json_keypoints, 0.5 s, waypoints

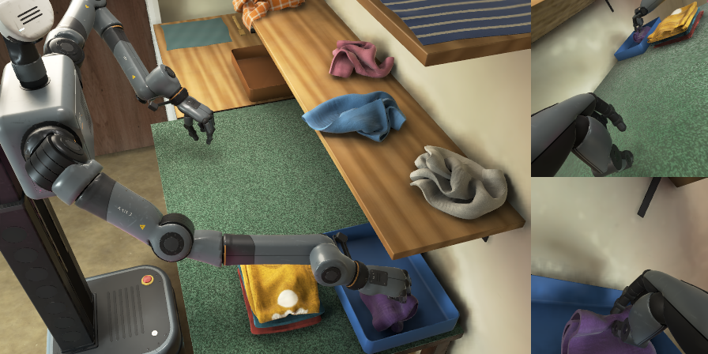R 781 -534 71, 48 2 -88, 75 -52 40, 0, tips 12 34 123, 24 53 124, 6 45 64, -14 43 56. L 435 149 104, 7 -5 -100, -82 57 -9, 17, tips 17 -23 123, 26 -70 125, 6 -44 75, -13 -40 67. Base. Camera 302 -1092 1070, 19 71 -68, 96 -28 -2
{"right": {"points": [723.5, -536.1, 176.4, 774.0, -528.6, 67.4, 789.0, -539.0, 75.5], "thumb": [11.7, 34.4, 122.7], "index": [24.1, 53.2, 123.7], "middle": [5.6, 44.8, 63.5], "ring": [-13.5, 42.6, 56.2]}, "left": {"points": [426.4, 155.8, 223.4, 419.6, 159.9, 102.2, 450.0, 138.5, 105.5], "thumb": [16.7, -23.0, 123.2], "index": [25.6, -69.9, 125.1], "middle": [5.6, -43.8, 74.9], "ring": [-13.1, -40.1, 66.6]}, "base": [0.0, 0.0, 0.000]}

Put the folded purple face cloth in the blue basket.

{"right": {"points": [735.6, -536.7, 163.5, 788.7, -529.1, 55.7, 803.9, -539.9, 64.3], "thumb": [17.7, 47.2, 119.2], "index": [23.1, 43.0, 119.7], "middle": [5.6, 44.6, 63.6], "ring": [-13.4, 42.4, 56.5]}, "left": {"points": [426.4, 155.8, 223.7, 419.6, 159.8, 102.5, 450.0, 138.5, 105.8], "thumb": [16.8, -23.5, 123.3], "index": [25.6, -70.3, 124.6], "middle": [5.6, -43.8, 75.7], "ring": [-13.1, -40.4, 67.4]}}
